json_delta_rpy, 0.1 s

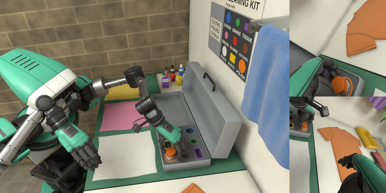R 488 -92 173, 0 0 -100, 100 0 0, 96, tips 15 -12 123, 21 106 124, 4 106 125, -13 107 122, -28 104 102. L 692 141 69, 0 0 -100, -100 -7 0, 49, tips 15 -15 125, 24 -79 125, 6 -79 125, -10 -41 65, -22 -39 60. Base. Camera 967 -340 707, -52 66 -55, 82 56 -10

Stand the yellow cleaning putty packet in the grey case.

{"left": {"position": {"x": -0.3, "y": -0.2, "z": 3.2}}}
